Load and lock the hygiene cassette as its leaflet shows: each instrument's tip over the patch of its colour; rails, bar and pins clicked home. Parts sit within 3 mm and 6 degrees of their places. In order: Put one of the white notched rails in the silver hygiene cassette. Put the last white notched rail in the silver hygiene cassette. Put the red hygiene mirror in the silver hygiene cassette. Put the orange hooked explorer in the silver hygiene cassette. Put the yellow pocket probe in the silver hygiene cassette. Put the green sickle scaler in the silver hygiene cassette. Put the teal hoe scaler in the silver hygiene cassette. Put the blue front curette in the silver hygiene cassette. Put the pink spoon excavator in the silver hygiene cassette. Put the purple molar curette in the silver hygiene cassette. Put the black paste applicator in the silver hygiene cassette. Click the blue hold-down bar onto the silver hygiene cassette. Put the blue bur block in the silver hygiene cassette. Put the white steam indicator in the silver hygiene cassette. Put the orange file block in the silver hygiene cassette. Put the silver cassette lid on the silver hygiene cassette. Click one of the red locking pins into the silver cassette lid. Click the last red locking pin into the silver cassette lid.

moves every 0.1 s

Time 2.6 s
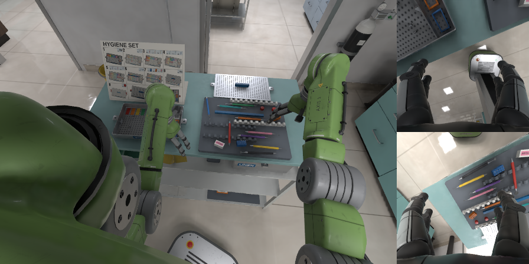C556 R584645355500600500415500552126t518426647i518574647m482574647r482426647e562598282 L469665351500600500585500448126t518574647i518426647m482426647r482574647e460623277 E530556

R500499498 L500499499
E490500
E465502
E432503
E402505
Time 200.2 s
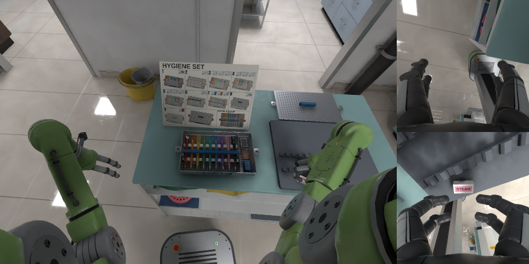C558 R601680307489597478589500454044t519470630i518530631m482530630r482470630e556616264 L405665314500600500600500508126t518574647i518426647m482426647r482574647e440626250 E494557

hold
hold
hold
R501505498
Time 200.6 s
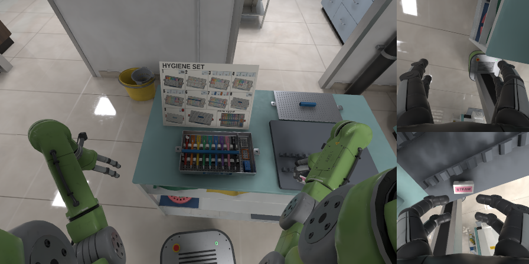C558 R601681307489597478589499454044t519470630i518530631m482530630r482470630e556616264 L405665314500600500600500508126t518574647i518426647m482426647r482574647e440626250 E494557

R501510497501500501500
R501514497
R501515498
R500514499
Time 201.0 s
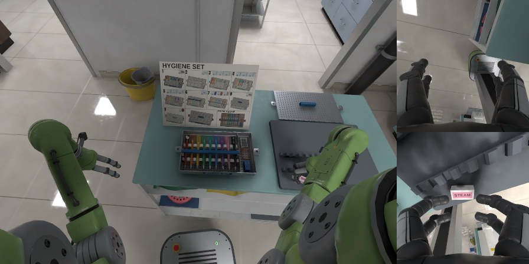C558 R601687307488597479589501454044t519470630i518530631m482530630r482470630e556618264 L405665314500600500600500508126t518574647i518426647m482426647r482574647e440626250 E494557

R500510499
hold
R500501499
hold
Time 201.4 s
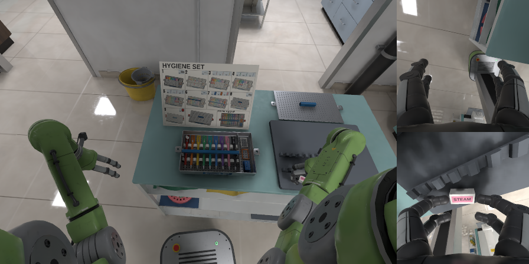C558 R601689307488597479589501454044t519470630i518530631m482530630r482470630e557620264 L405665314500600500600500508126t518574647i518426647m482426647r482574647e440626250 E494557

Rt500504500i500497499m500498500r500502500
Rt500506500i500495499m500496500r500505500
Ri500495499m500495500
Rt500498500i500500501m500496500r500505500
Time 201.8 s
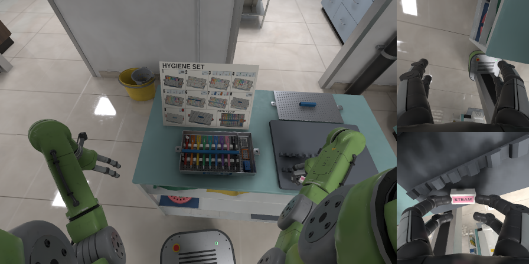C558 R601689307488597479589501454038t519474631i518528631m482526630r482474630e557620264 L405665314500600500600500508126t518574647i518426647m482426647r482574647e440626250 E494557

Rm500496500r500505500
Rt500500499i500497499m500498500r500502500
Rt500505499i500491497m500494498r500506498
Rt500509497i500486494m500489495r500510495
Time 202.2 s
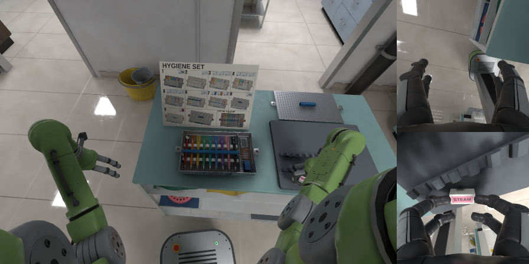C558 R601689307488597479589501454037t519473630i518526630m482521629r482479629e557620264 L405665314500600500600500508126t518574647i518426647m482426647r482574647e440626250 E494557

Rt500509497i500486494m500489495r500511495
Rt500510497i500486495m500492497r500508497
Rt500511496i500486495
Rm500498500r500502500
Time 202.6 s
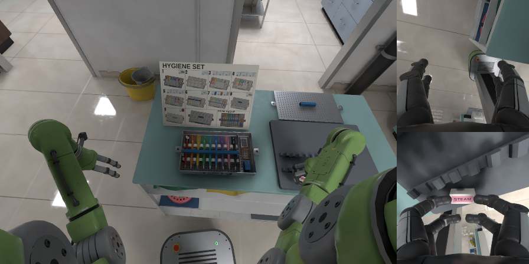C558 R601689307488597479589501454036t519474631i518526630m482512625r482489625e557620264 L405665314500600500600500508126t518574647i518426647m482426647r482574647e440626250 E494557

Rt500509497i500487496m500501502r500499502
R500499498t500505498i500491497m500505503r500495503
R500492498t500504498i500493498m500507503r500493503
R499484500500502500500t500503499i500494499m500507503r500493503
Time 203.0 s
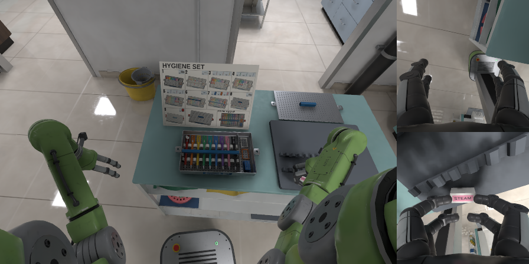C558 R601687307488597479589501454035t519475631i518526631m482515628r482485628e556619264 L405665314500600500600500508126t518574647i518426647m482426647r482574647e440626250 E494557

R498475505500509500500i500496499
R496472511499518499500t500502499m500503501r500497501
R493480519498528500500i500497499m500502501r500498501
R490491524498535501500r500498500
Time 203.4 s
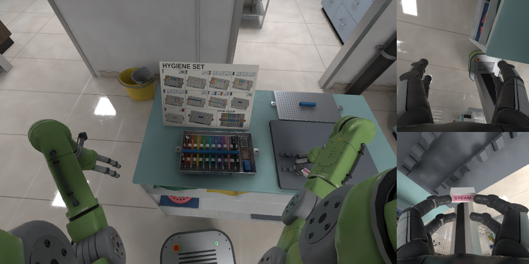C558 R600678312484597481575499434035t519475631i518526631m482520630r482480630e558616266 L405665314500600500600500508126t518574647i518426647m482426647r482574647e440626250 E494557

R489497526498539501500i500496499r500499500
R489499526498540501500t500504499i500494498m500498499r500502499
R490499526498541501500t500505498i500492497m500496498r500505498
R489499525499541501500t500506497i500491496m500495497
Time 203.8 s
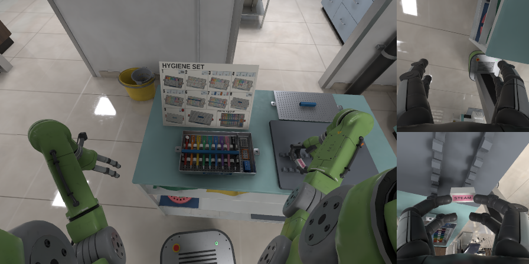C558 R594677325473596491519496402035t519475631i518526631m482518629r482482629e561620271 L405665314500600500600500508126t518574647i518426647m482426647r482574647e440626250 E494557

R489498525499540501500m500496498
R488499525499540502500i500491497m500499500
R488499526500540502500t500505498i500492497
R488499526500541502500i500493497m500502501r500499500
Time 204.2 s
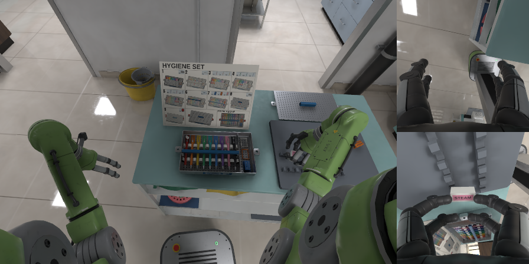C558 R590677337470595506462494408035t519475631i518526631m482516628r482484628e561627272 L405665314500600500600500508126t518574647i518426647m482426647r482574647e440626250 E494557

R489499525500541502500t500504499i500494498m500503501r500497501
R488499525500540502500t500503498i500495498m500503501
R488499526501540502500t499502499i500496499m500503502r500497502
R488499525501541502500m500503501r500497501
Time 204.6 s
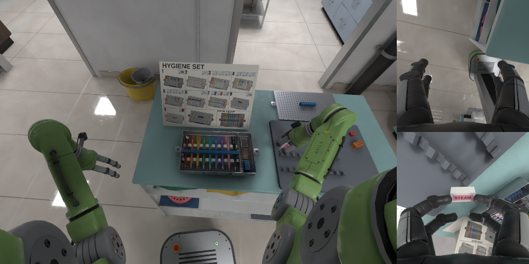C558 R585677348476595522418492444035t518475631i518526631m482519630r482481630e559634272 L405665314500600500600500508126t518574647i518426647m482426647r482574647e440626250 E494557

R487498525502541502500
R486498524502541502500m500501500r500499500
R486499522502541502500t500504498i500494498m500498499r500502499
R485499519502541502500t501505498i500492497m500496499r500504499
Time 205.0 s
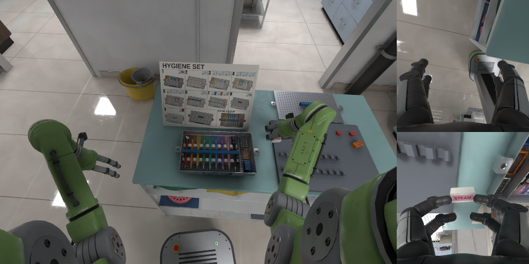C558 R581677358488594533401491492035t518475631i518526631m482520630r482480630e554638271 L405665314500600500600500508126t518574647i518426647m482426647r482574647e440626250 E494557

R483499514503541502500t501506497i500491496m500495498r500505498
R481499510503540501500
R480499507503540501500t500506498
R479499504503540501500t499505498i500492497m500501500r500499500
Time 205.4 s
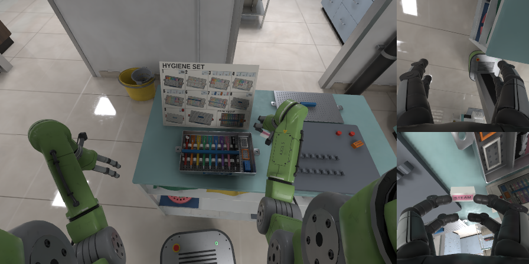C558 R573677364510592537416488554035t519475631i518526631m482516628r482484628e549640269 L405665314500600500600500508126t518574647i518426647m482426647r482574647e440626250 E494557

R477499500503540501500i500493497m500502501r500498501
R476499497502540500500t500504498i500494498m500503501r500497501
R475499493502540500500t500503498i500495498m500503501r500497501
R474499490503540500500t500502499i500496498m500503501r500497501
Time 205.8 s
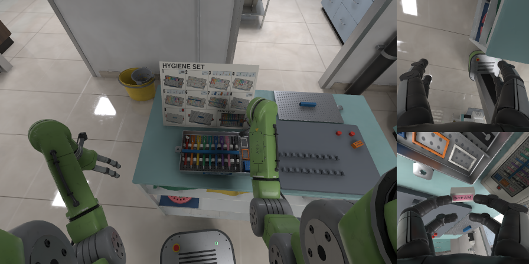C558 R563677362530591528460486590035t518475630i518526631m482519629r482481629e544641270 L405665314500600500600500508126t518574647i518426647m482426647r482574647e440626250 E494557

R476499488502537500500
R479499489501532499500t500503499
R483499492501525499500t500504499i500494498m500498500r500501500
R488500494501518500500t500505498i500493497m500497499r500503499
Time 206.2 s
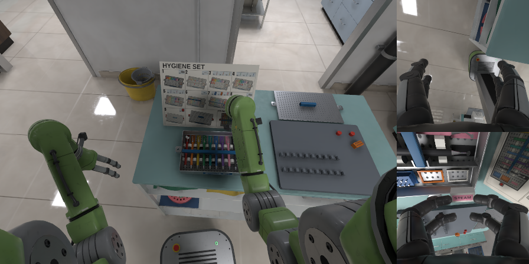C558 R556676358540590516498484599035t518475631i518526631m482520629r482480629e540639274 L405665314500600500600500508126t518574647i518426647m482426647r482574647e440626250 E494557

R494503496500509501500t500506498i500492497m500496499r500504499
R499505498
R501504499t500505498m500499500r500501500
R501502499500500500500i500493498m500501500r500499500
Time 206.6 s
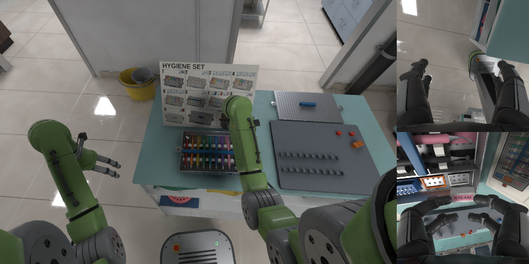C558 R554678358541591512506484599035t518475631i518526631m482516629r482484628e540639275 L405665314500600500600500508126t518574647i518426647m482426647r482574647e440626250 E494557

R500501499t500504498i500494498m500502500
Rt500503498i500495498m500503501r500497501
Ri500496498m500503501r500497501
Ri500496499
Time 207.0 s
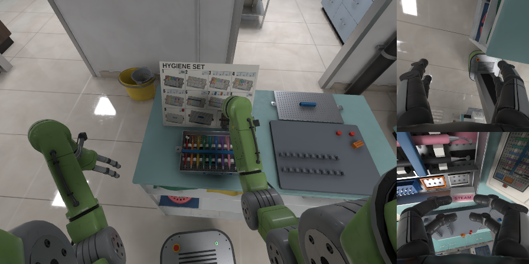C558 R554679358541590512506484599035t518475631i518526631m482519629r482481629e540639275 L405665314500600500600500508126t518574647i518426647m482426647r482574647e440626250 E494557

R501500499
R501503499501501498500i500494498m500499500r500501500
R501507500502502495500t501504498i499492497m500497499r500503499
R501511500502501495500t501505498i499491496
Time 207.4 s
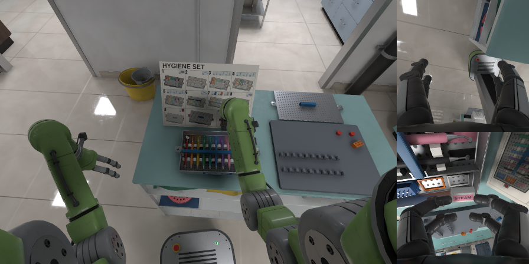C558 R555680358544589513507482598035t518475630i518526632m482519629r482481629e539640275 L405665314500600500600500508126t518574647i518426647m482426647r482574647e440626250 E494557

R501515499501501496500m500497499r500503499
R500515499m500499499r500501499
R500513499i499492497
R500510499t499504498i499493497m500501500r500499500
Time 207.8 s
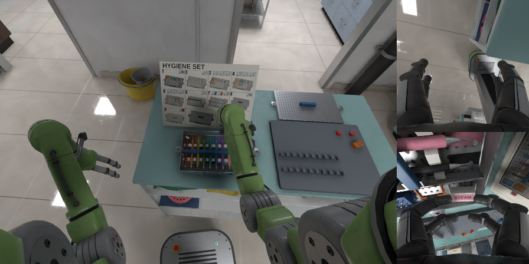C558 R555687358547587513507482598035t519475631i518526631m482517628r482483628e539641274 L405665314500600500600500508126t518574647i518426647m482426647r482574647e440626250 E494557

R501507499t499504499i499494498m500502501r500498501
R501503499t500503499
Ri499495498m500502501r500498501
R499500498
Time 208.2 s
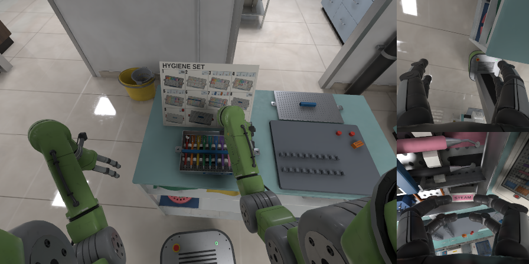C558 R555688358547587513507482598035t519475631i518526631m482518629r482482629e539641274 L405665314500600500600500508126t518574647i518426647m482426647r482574647e440626250 E494557

Rm500502501r500498501
R498499497
hold
R499500498i499494498m500499500r500501500
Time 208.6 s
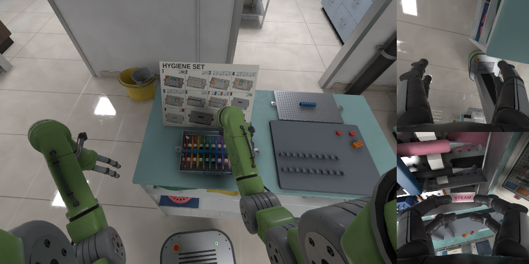C558 R554688357547587513507482598035t519475631i518526631m482520630r482480630e539641273 L405665314500600500600500508126t518574647i518426647m482426647r482574647e440626250 E494557

R500501499i500495498m500499499
Rt500501500i500498500m500499500r500501500
Rt500499500i500501500m500501500r500499500
Rt500498500i500502500m500502500r500497500
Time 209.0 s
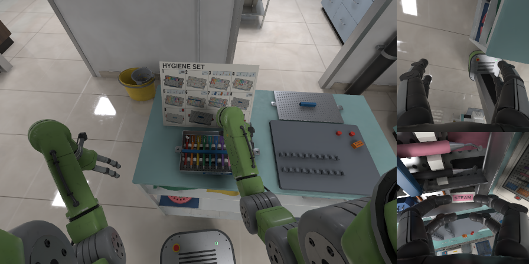C558 R554689357547587513507482598035t519475631i518526632m482519630r482481630e539642273 L405665314500600500600500508126t518574647i518426647m482426647r482574647e440626250 E494557

R501500499t500497500i500503500m500503500r500496500
Rt500495500i500506500m500509501r500491501
Rt500497500i500504499
Ri500501499r500494501
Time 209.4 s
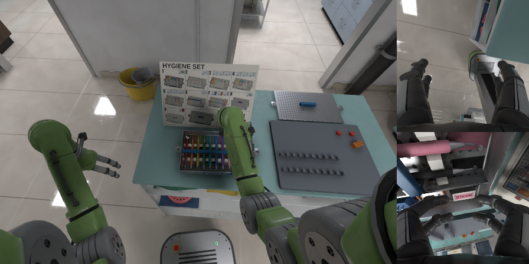C558 R554689357547587513507482598045t519470631i518531631m482526630r482473630e539642273 L405665314500600500600500508126t518574647i518426647m482426647r482574647e440626250 E494557

Rm500503500r500497500
hold
Rm500501500
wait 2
R500496499
R500493499
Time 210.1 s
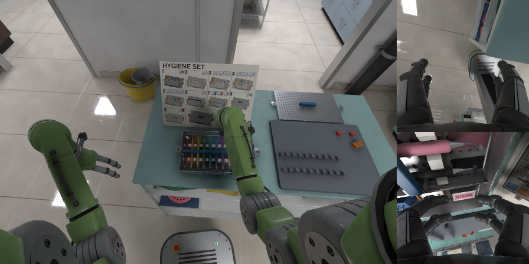C558 R554688357547587513507482598044t519470631i518530631m482529630r482471630e539642273 L405665314500600500600500508126t518574647i518426647m482426647r482574647e440626250 E494557

R500488499
R502483499
R511478495500504500500
R522477489499509501500m500501500r500499500
